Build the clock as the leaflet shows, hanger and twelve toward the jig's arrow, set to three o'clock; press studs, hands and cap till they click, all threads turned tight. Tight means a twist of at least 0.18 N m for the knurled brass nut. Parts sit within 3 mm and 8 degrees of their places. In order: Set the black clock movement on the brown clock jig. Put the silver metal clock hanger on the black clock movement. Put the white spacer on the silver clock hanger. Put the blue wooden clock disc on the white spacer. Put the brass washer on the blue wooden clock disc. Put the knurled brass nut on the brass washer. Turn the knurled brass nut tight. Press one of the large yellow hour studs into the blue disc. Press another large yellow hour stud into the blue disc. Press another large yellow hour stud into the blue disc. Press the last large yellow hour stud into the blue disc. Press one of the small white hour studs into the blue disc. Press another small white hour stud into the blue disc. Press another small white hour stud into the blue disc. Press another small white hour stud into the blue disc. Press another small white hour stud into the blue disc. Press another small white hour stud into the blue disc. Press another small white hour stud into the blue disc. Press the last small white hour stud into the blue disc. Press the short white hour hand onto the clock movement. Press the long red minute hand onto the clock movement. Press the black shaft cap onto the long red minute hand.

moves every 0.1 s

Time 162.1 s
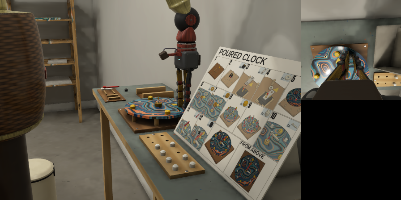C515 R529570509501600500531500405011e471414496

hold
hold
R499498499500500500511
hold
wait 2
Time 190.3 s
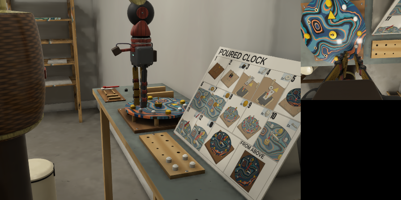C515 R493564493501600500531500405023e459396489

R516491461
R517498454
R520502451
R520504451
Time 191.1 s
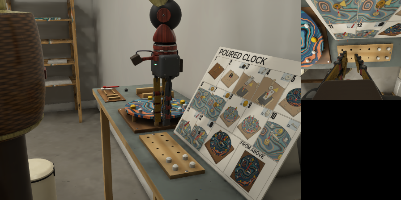C515 R510566453500600500531501405026e464402462

R519505453
R518505456
R516505460
R514505465
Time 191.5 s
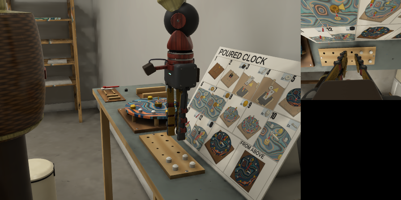C515 R517569437500600500531500405026e466409450

R510505471
R508504478
R504505487
R502505494
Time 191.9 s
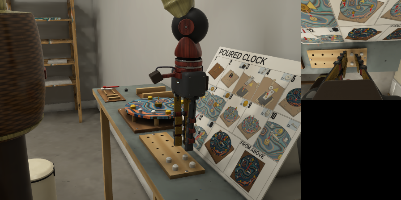C515 R521572427500600500531500405026e468414445

R501502498500500499500
hold
hold
hold
hold
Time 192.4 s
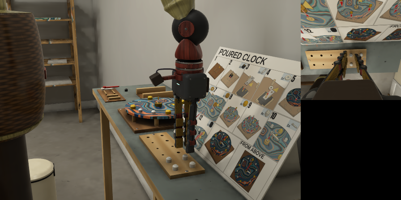C515 R521573426500600500531500405026e468415444

hold
R498498501
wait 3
R498505500
R498512500
R497514500
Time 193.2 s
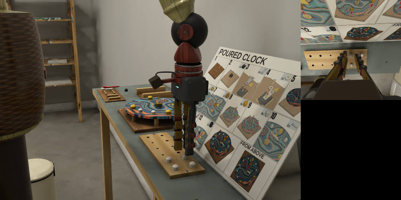C515 R521576426500600500531500405026e468417444

R499509500500500500474
R499504500
hold
hold
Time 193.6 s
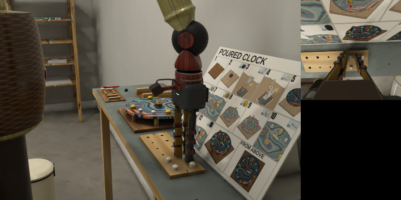C515 R521579426500600500531500405026e469420443

R498498501
hold
hold
hold
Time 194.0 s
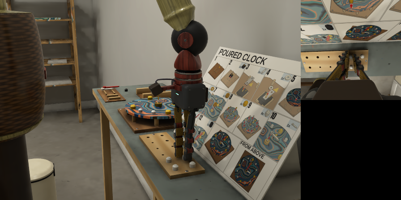C515 R521579426500600500531500405012e469420443

R499497501
R498490501
R497483504
R493480515
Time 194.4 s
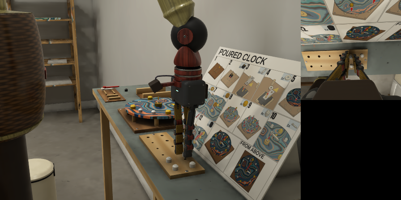C515 R521576427500600500531500405012e468417444

R488482528
R484485539
R482487546500500500500
R480489549
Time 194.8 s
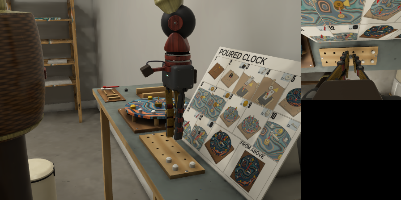C515 R515570441501600500531499405012e466408453

R480491550
R480492550
R479492550
R480491550
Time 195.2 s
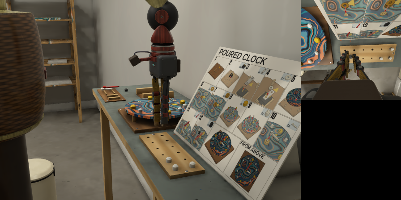C515 R508567460501600499531499405012e464402466

R479492550
R480492550
R479492550
R480492550500500500500
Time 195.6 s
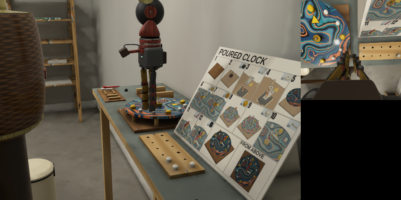C515 R498564483501600500531499405012e460397481

R480492550
R480492550
R480494548
R482496544
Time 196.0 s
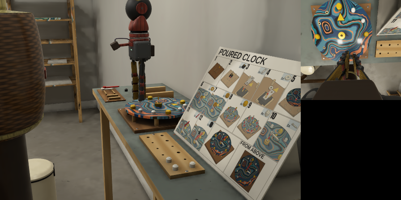C515 R490561504501600499531498405012e455393496

R484499540
R486503532
R490507524
R494510513
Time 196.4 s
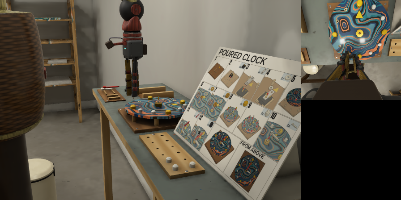C515 R484562517501600499531499405012e452394506

R498510505
R499506500
hold
hold
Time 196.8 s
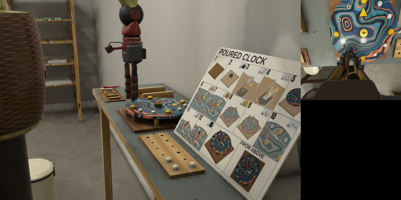C515 R483566520500600500531500405012e453397508

hold
hold
hold
R501499498
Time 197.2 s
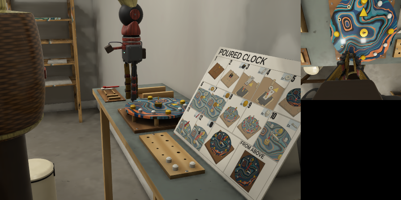C515 R483566520500600500531499405012e453397508

R501499497
hold
hold
hold
R499499499
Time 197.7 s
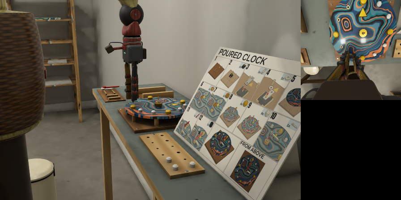C515 R484566519500600500531499405012e454397507

R499501499
R499503499
R499503499
R500503499
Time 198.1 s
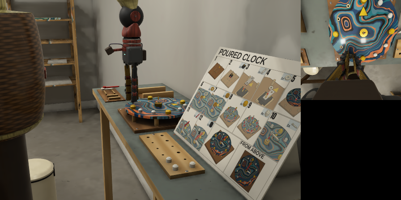C515 R483567519500600500531499405012e454399508

R500503499
R499504499
R499504499
R499504498
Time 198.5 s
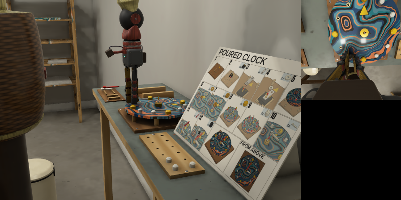C515 R483570520500600500531499405012e455401508

R499503498
R499505499
R499507499
R499508499
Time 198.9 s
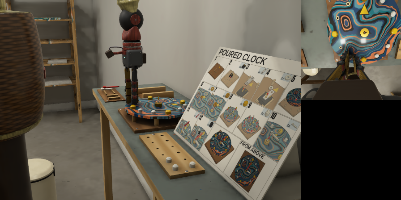C515 R483570520501600500531499405012e455401508

R500510499
R500499499
hold
hold
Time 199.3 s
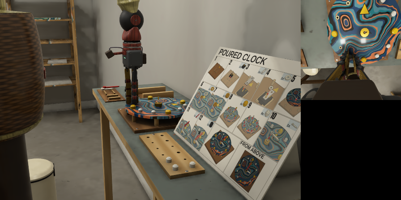C515 R483571520500600499531499405011e455401508

hold
hold
hold
R500497499501500499511
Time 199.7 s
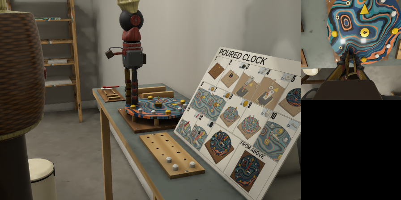C515 R483571520500600500531499405011e455401508

hold
hold
R500498499500500500500
hold
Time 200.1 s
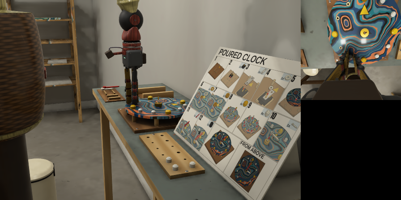C515 R484570520501600500531500405015e455401508

hold
hold
hold
R499495498
R499487497
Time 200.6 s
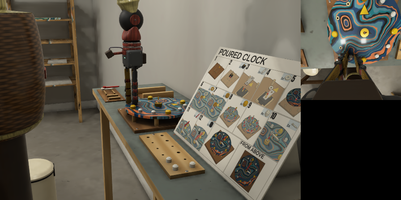C515 R483570519501600500531500405023e455401508

R501481492500500500503
R504480481
R508484468
R511490457
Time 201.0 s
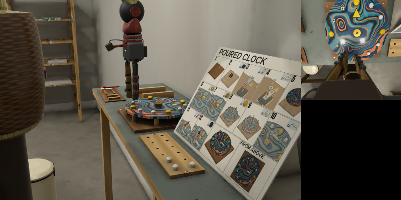C515 R485563512501600500531500405023e454394502

R513496450
R513501448
R513503448
R512504449
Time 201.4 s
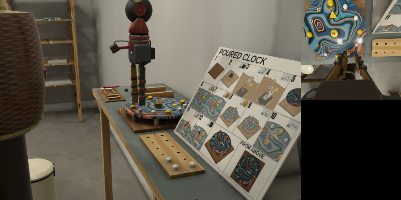C515 R491563492500600501531500405026e458395486

R513504448
R513504448
R512504448
R513504449
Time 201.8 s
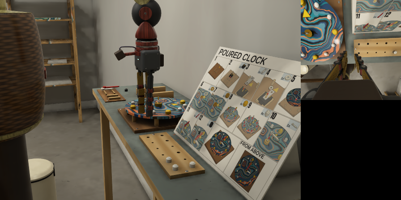C515 R497565470500600501531500405026e461398471

R513504449
R513504449
R513504449
R512504450
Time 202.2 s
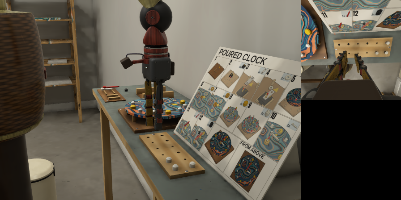C515 R503568448500600501531501405026e462402456

R512504453
R510504457
R509504463
R507503470
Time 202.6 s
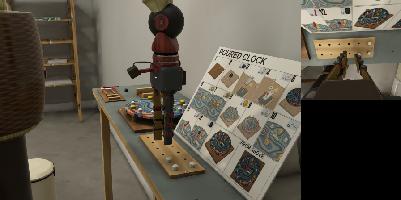C515 R509570430500600500531500405026e463407445

R505504478
R503505486
R501505493
hold
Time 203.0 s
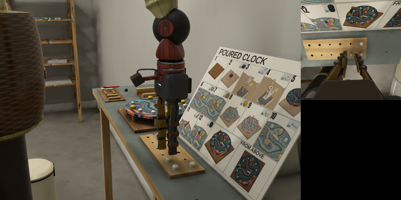C515 R511573423500600500531500405026e464411441

hold
hold
hold
hold
R498498502
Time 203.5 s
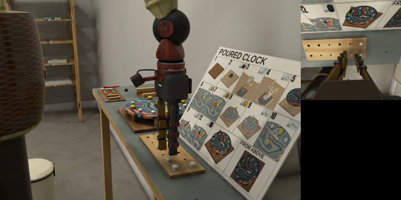C515 R511573423501600500531499405026e464411441

hold
R498498502
hold
hold
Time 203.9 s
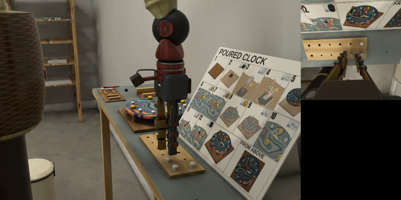C515 R510573423501600500531499405026e464411441

R498506500501500500500
R498513499
R497515499
R499509499500500499474
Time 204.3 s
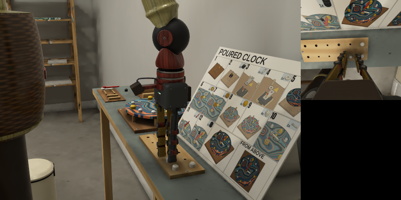C515 R510578423500600501531501405026e465415440

R498504501
R499500501
hold
hold
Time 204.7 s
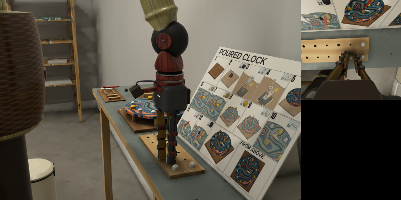C515 R510579423501600501531500405014e465416440

hold
hold
hold
R498497501
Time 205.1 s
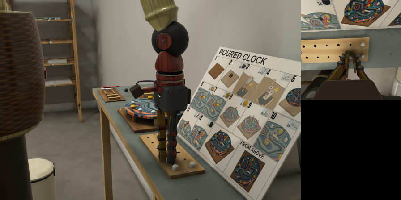C515 R510579423501600501531500405012e465416440

R498490501
R498481502
R498473509
R496470518
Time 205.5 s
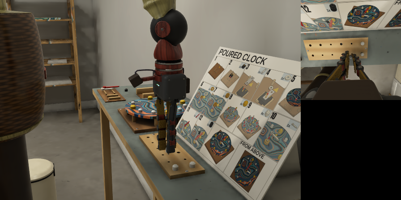C515 R510571425501600501531500405012e463410441

R493473532
R491479543
R489487551
R489493553
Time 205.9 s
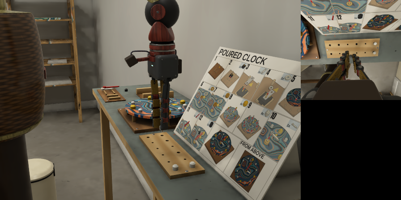C515 R507564440501600500531500405012e461401452

R489496553
R489497553
R488497553
R488498553
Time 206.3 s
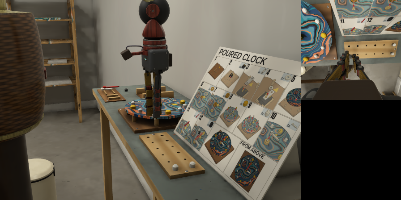C515 R502563465501600500531500405011e461398466

R489498554
R489498554
R489497553
R489497553
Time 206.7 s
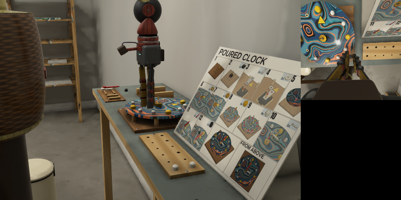C515 R497563488501600500531500405011e460396482

R489498553
R490498553
R490498553500500500500
R491498552
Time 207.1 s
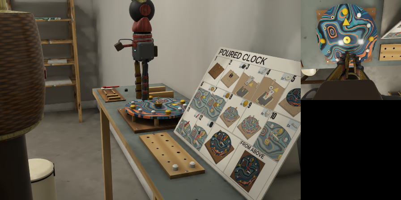C515 R493563510501600499531499405012e457395498

R491499548
R492499542
R493500534
R494502527
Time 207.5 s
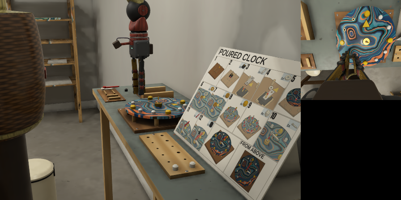C515 R489563527501600499531499405011e453396510

R496505516
R498507507
R500505502
hold
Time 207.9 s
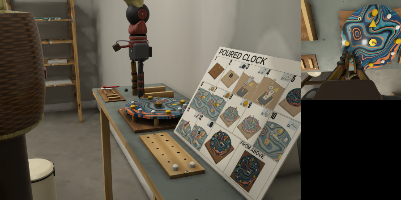C515 R489566531501600500531500405011e454399514

hold
hold
hold
hold
R499499497
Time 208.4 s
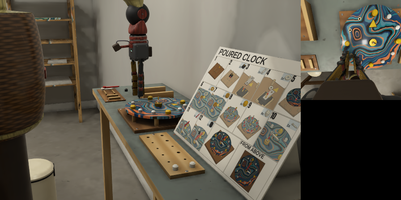C515 R489566531501600500531500405011e454399514

hold
hold
R500498498
hold
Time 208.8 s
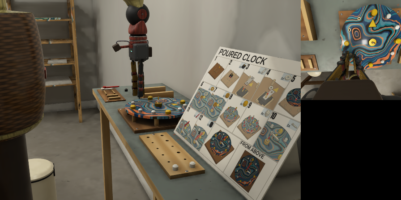C515 R489566530501600500531500405011e454399513

hold
R500500499
R500502499
R500504499
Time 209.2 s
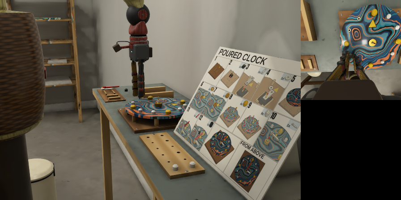C515 R489567530501600500531500405011e454400513

R500504499
R499503499
R499503499
R499503499
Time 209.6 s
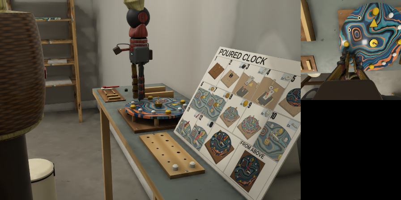C515 R489569530501600500531500405011e455402514

R500504498
R500504498
R500504499
R500505499
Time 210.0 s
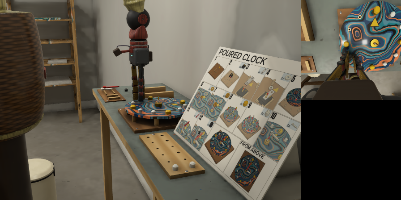C515 R489570530501600500531500405011e455403514

R500507499
R500509499
R500511499
R500499499
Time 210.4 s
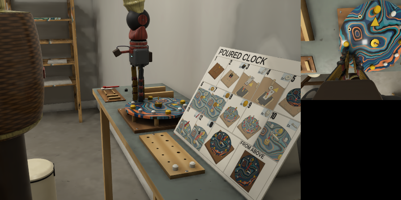C515 R489571530501600500531500405012e456404514

hold
hold
R500497499
hold
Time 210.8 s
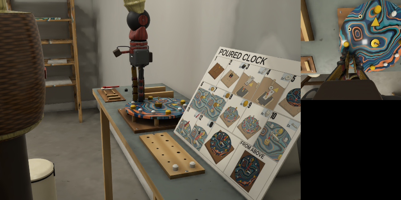C515 R489571530501600500531500405011e456403514

hold
R500497499501500500511
hold
hold
